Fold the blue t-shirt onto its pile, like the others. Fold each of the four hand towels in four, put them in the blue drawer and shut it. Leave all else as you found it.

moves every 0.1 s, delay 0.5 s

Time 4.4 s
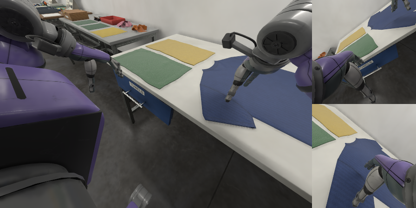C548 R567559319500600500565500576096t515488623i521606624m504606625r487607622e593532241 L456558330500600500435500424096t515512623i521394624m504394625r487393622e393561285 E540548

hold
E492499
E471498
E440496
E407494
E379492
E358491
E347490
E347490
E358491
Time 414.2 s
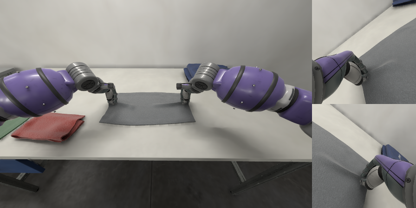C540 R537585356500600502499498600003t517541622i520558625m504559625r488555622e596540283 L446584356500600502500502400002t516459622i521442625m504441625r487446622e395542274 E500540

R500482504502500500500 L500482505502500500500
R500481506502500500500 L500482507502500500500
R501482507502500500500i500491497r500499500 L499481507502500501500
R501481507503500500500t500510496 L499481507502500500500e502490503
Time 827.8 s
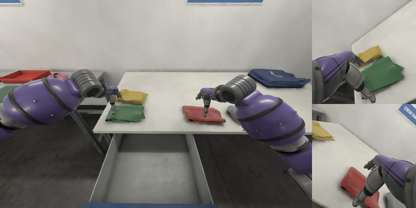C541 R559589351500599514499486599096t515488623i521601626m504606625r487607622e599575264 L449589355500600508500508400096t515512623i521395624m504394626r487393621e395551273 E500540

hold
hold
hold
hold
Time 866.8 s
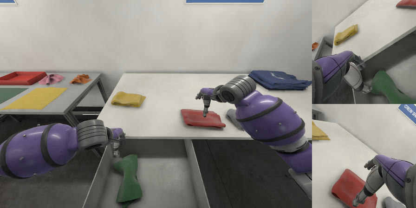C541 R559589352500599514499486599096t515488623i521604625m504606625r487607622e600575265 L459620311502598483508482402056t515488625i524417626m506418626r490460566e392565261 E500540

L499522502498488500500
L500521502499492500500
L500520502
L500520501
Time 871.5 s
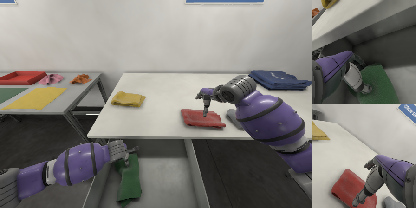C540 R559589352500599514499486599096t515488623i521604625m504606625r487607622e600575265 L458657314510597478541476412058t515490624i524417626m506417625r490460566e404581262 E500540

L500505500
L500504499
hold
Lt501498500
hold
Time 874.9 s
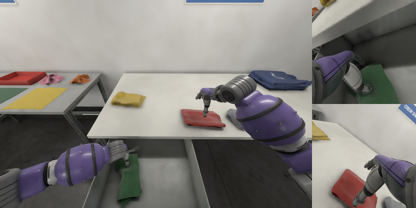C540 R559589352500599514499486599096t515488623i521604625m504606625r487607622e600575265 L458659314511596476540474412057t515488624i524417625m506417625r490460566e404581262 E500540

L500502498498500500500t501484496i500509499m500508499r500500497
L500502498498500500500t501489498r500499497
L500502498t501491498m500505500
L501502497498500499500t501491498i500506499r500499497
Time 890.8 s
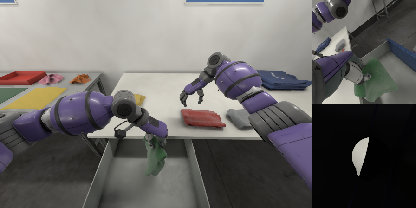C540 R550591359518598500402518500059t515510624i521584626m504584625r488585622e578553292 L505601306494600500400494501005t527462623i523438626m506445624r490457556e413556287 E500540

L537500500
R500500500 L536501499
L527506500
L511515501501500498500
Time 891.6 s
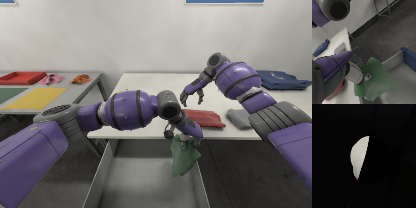C541 R550591359518598500402518500059t515510624i521584626m504584625r488585622e578554292 L535603306494600500400494501005t527462623i523438626m506445624r490457556e441558296 E500540

L492522502501501498500
L486516502501500498500t492478491
L481513501500500498500e481503494
L479512501
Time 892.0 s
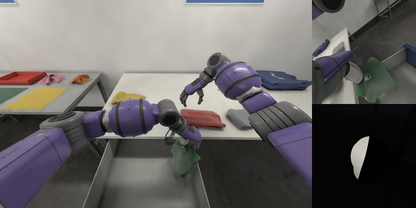C541 R550591359518598500402518500059t515510624i521584626m504584625r488585622e578554292 L534613307498600500400498500005t527462623i523438626m506445624r490457556e439564293 E500540

L480511501500500499500
L480511501i498516495
L480512502500500499500
L480512502
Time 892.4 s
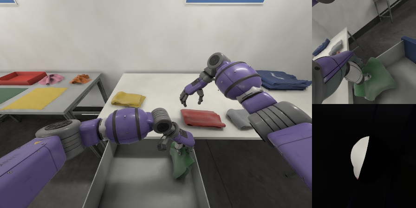C540 R550591359518598500402518500059t515510624i521584626m504584625r488585622e578554292 L529621307501600500400501500005t527461623i523438626m506445624r490457556e433568290 E500540

L480511501499501499500t492477490i498516494m500508496
L479511501500501498500
L479512501
L479512500500500499500
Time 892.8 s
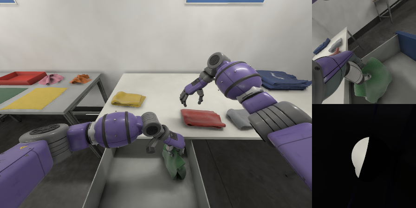C541 R550591359518598500402518500059t515510624i521584626m504584625r488585622e578553292 L520626308502600500400502500005t527461623i523438626m506445624r490457556e425569287 E500540

L480511500
L480511500500500499500
L479512500500500499500
L479512500
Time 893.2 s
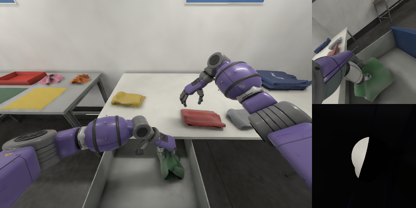C541 R550591359518598500402518500059t515510624i521584626m504584625r488585622e578553292 L511631308504600500400504501005t527461623i523438626m506445624r490457556e418571283 E500540

L479512500500500499500
L480511500500500498500
L481512500e489499491
L482511500500500499500
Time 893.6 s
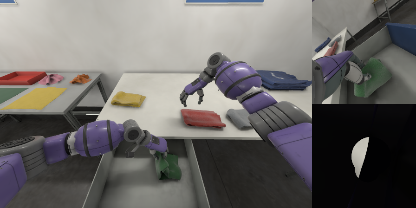C541 R550591359518598500402518500059t515510624i521584626m504584625r488585622e578553292 L504635308506600500400506501004t527461623i523438626m506445624r490457556e414571279 E500540

L481512500500500499500
L480512500
L480511500500500499500
L481512500500500499500
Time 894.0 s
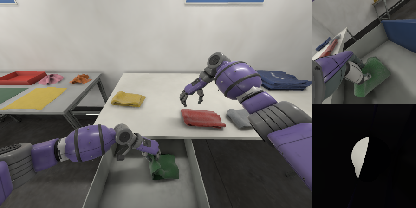C541 R550591359518598500402518500059t515510624i521584626m504584625r488585622e578553292 L494641308508600500400508501004t527461623i523438626m506445624r490457556e407572274 E500540

L482512500500500498500
L481511500
L481511500500500499500
L482511500500501499500
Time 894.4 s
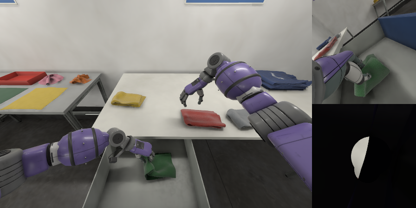C541 R550591359518598500402518500059t515510624i521584626m504584625r488585622e578553292 L486645309509600500400509500004t527461623i523438626m506445624r490457556e404573269 E500540

L482511500500500498500
L483511500500500498500
L484510500
L486509500
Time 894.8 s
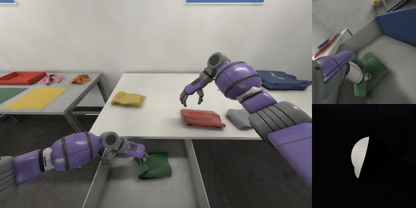C541 R550591359518598500402518500059t515510624i521584626m504584625r488585622e578553292 L478650308511599500401511500004t527461623i523438626m506445624r490457556e401574265 E500540

L490506500
hold
hold
L500502500500500500500
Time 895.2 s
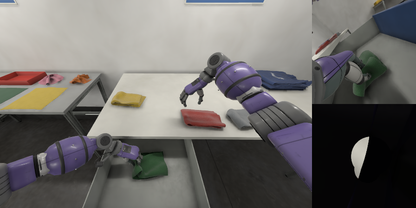C540 R550591359518598500402518500059t515510624i521584626m504584625r488585622e578553292 L471655309513599500401513501004t527461623i523438626m506445624r490457556e400576262 E500540

hold
hold
L495504500
L491507500e499499500
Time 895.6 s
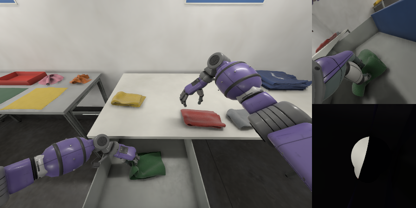C540 R550591359518598500402518500059t515510624i521584626m504584625r488585622e578554292 L468656309513599500401513501004t526461623i523438626m506445624r490457556e399576261 E500540

L492506499
hold
hold
hold
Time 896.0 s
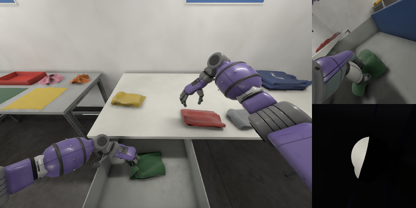C540 R550591359518598500402518500059t515510624i521584626m504584625r488585622e578554292 L468657309514599500401514501005t526461623i523438626m506445624r490457556e399576261 E500540

L498503500500500501500t492480492i499515495r500500501
L496502500500500502500t491490497i500510497m500502499r500502504
L496502500t489502500i500503499m500495501r500503507
L496502500500500502500t489505501i500501499m500494501r500501506
L496501499500500502500t487510500i500497499m500490501r500501506
L496500500500500502500t489504500i500501499m500494502r500500504
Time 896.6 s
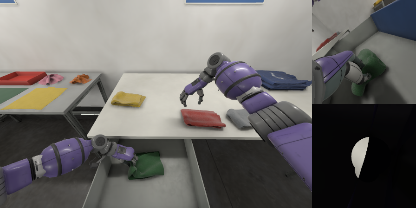C540 R550591359518598500402518500059t515510624i521584626m504584625r488585622e578553292 L466657309514599500401514500005t526461623i523438626m506445624r490457556e399576261 E500540

L497500500500500502500t492508499i500496499m500489501
L497499500500500502500t495504499i500498499m500493501
L497499500500500502500t498510499i500492499m500488500r500500501
L497499500500500502500t502502500i500496499m500493500
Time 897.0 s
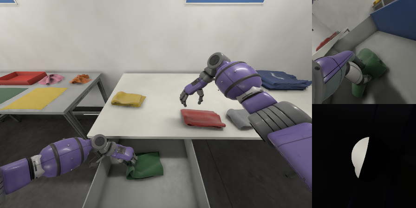C540 R550591359518598500402518500059t515510624i521584626m504584625r488585622e578553292 L464657309512599500401512500014t520468625i523437626m506440624r490459562e398575261 E500540

L497499500500501502500t504505500i500491499m499489499
L497498500500501502500t504502501i500493500
L496496500500500502500t503505501i500490500m500490500
L495495500500500503500t501504500m500497500
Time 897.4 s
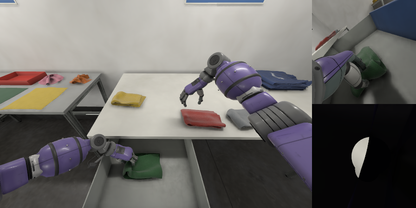C541 R550591359518598500402518500059t515510624i521584626m504584625r488585622e578553292 L463657309509600500400509500029t511476624i524432625m506431625r490460566e397574261 E500540

L495495500500500503500t501504500i500498501m501501501
L494495500499500503500t500504500i500500501m500502501
L494495500500500503500t500504500
L495493500500500503500
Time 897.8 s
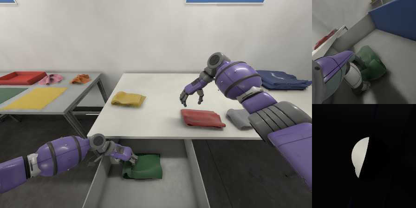C541 R550591359518598500402518500059t515510624i521584626m504584625r488585622e578553292 L461656309506600500400506501045t514481624i524423624m506419624r490460566e396572261 E500540

L497487499
L498480498
L498477498
L499477497
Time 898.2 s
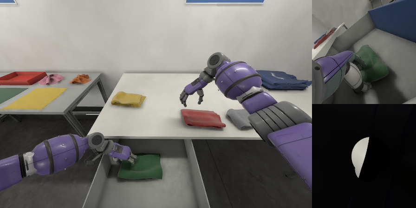C541 R550591359518598500402518500059t515510624i521584626m504584625r488585622e578553292 L459654309502600500400502501052t515486625i524419625m506418626r490460566e395570261 E500540

L499477497
L499476498
L497472497e491483497
L496468497
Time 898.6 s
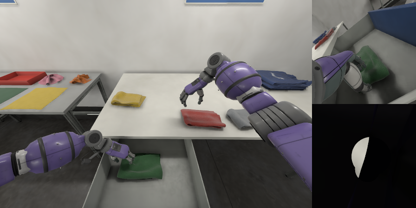C541 R550591359518598500402518500059t515510624i521584626m504584625r488585622e578553292 L457647308500600500400500501054t515488624i524419625m506418626r490460566e392566260 E500540

L495466497
L495466497
L495464498
L495465497
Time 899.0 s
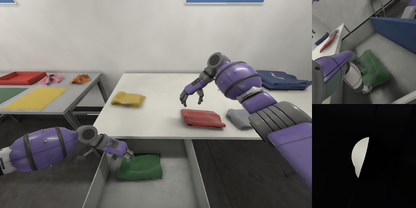C541 R550591359518598500402518500059t515510624i521584626m504584625r488585622e578553292 L457637307500600500400500501054t515488624i524419625m506418626r490460566e388560258 E500540

L495465497
L495469497
L497480499
L499493500
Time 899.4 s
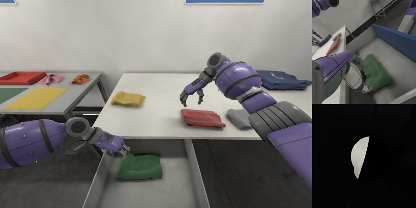C541 R550591359518598500402518500059t515510624i521584626m504584625r488585622e578554292 L455622306500600500400500501054t515488624i524419625m506418626r490460566e384553255 E500540

hold
hold
hold
Rt500497500i500504500m500501500r500498500
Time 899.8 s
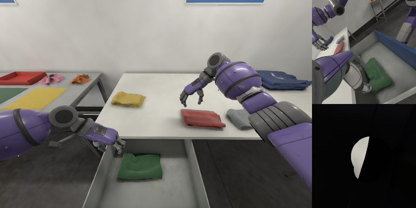C541 R550591359518598500402518500059t515510624i521584626m504584625r488585622e578554292 L453609305500600500400500501054t515488624i524419625m506418626r490460566e382549253 E500540

Rt500491501i501509501m500507501r500484495
Rt500484500i502517500m501514501r501462478
Rt500482499i503517499m502519500r502460458
Rt500487498i502509499m502515499r502473456
Ri501505499r502490469
Rr501498487
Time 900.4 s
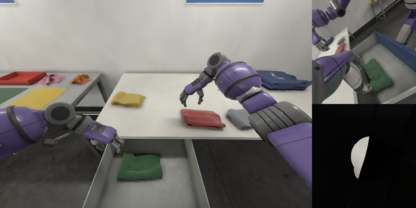C541 R550591359518598500402518500062t515508624i521586626m504585625r488584622e578553292 L452608304500600500400500501054t515488624i524419625m506418626r490460566e381548253 E500540

Rr500499493
R498500499t500502501i500499500m500498500r500501496 L499499502500499500500
R487502491t500504501i500498500 L494495509500493500500
R474503483t500501500 L489491518501487499500
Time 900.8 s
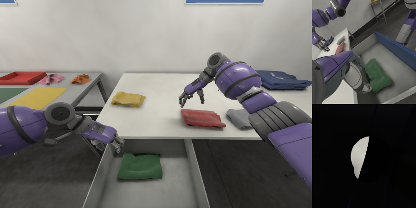C541 R550591359518598500402518500096t515489623i524604625m506604626r490541577e578553292 L452608304500600500400500501054t515488624i524419625m506418626r490460566e381548253 E500540

R468503479500500501500t500504501m500498500r500500499 L486489522501484499500
R466503479t500511503i500499500m500494501r500500498 L485488523500483499500
R467504479499500501500t500504501i500501499m500495500r500499500 L485488522500483499500
R467504479t500503500i501502499m500495500e498511496 L486488522501483499500
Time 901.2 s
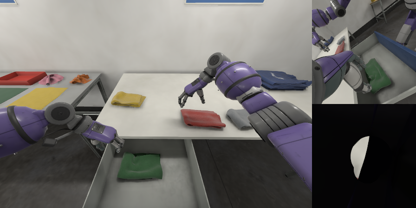C541 R549591358518598500402518501096t515489623i523602626m506605625r490540567e579555292 L452607305500600500400500499054t515488624i524419625m506418626r490460566e381548252 E500540

R467503478i501505498m500497500r500500501 L486488523501483499500e498492499
R468503479t500501499i501502498m500496500 L486489522501484500500
R468503479499500501500t500503500i500499498m500496500 L486488522501484500500
R467504479t500504501i500504499m500498500 L486488522501483499500
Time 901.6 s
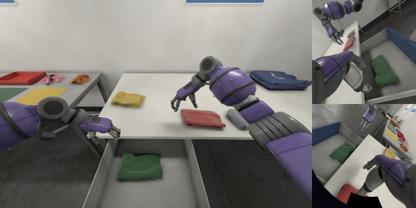C540 R536593350517599501401517501087t515496625i523595627m506601626r490540565e579562289 L446603314501600500403501476054t515488624i524419625m506418626r490460566e380546251 E500540

R467503479500500501500t501516501i500499501m500492500r500500498 L486488523501483499500
R467503479t500503499i500498499m500496499r499500500 L486489522501483499500
R467503479500500501500t500499499i500492499m500495500 L486489522501483499500
R467504478t499498499i500495498m500496500r500500501 L487489523501484499500
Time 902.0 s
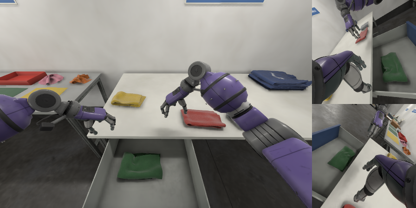C541 R521594340517599500401517500083t515497625i524596627m506596626r490540566e577566288 L440597324502600502412503452054t515488624i524419625m506418626r490460566e380543251 E500540

R467504479500500501500t500501500i500500499m500498500 L495493524501486500500
R467503479t500511500i500500501m500495500r501500498 L504499525501487500500
R467503479500500501500t500501500i500497500m500498500r501500500 L507502526502488500500
R468504480t500503500i500495500m500497500r500500501 L508502525502489500500
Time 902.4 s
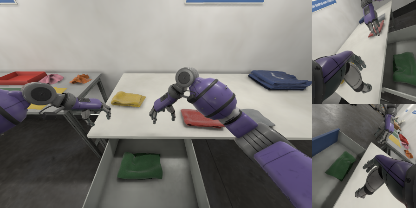C541 R507595331516599500401516501069t515507625i524593627m506589625r490540565e572571287 L434592334503600503427504432054t515488624i524419625m506418626r490460566e380542252 E500540

R472510484i500495500r500500501 L508501526502489500500
R476517489t500502500i500496500 L508501526502488500500e512501520
R478520491t500507500i500496500m500496500r500500499 L508502526502488500500
R478520491t501518498i500492499m500491498r500500497 L508501526502488500500
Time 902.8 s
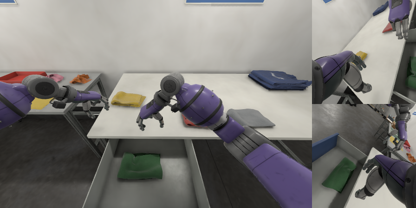C541 R493597322515599500401515501064t515509625i524591626m506585625r490540565e565574287 L433590344503600505443506418054t515488624i524419625m506418626r490460566e383544258 E500540

R478519491t500500499i500500499m500499500r499500500 L507502525502488500500
R479519492t500494500i500501500m500503500r500500501 L507502525502489499500
R478520491r500500502 L507502526502489499500
R479520491 L508501526502488500500
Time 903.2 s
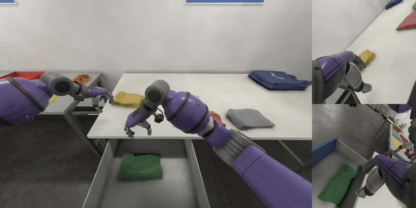C541 R481602316515599500401515501059t515510625i524585626m506584625r490540566e557578286 L436591356503600507458508410054t515488624i524419625m506418626r490460566e388545266 E500540

R478520491500500500500t500499500 L508501526502488500500
R478520491 L508501526502488500500
R478520491 L507502526502488500500
R480520492 L507502524502489500500
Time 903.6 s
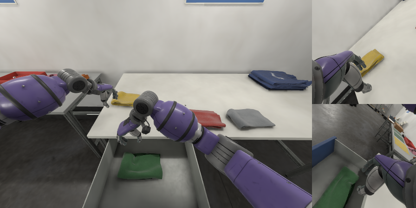C540 R472610312515599500401515501054t515513624i524583625m506582625r490540566e551581284 L439592367502599510474510404054t515488624i524419625m506418626r490460566e395547275 E500540

R486524495 L505501515501493500500
R493527499
R498530501
R498530501e498505495
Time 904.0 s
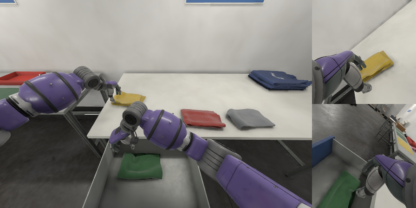C541 R463619309515599499401515501057t515511624i524583625m506583625r490540566e544584282 L443592378501599512491512401054t515488624i524419625m506418626r490460566e404549283 E500540

R498530501e500499500
R498530501e499498502
R498530501e498497503
R497529501e496496504
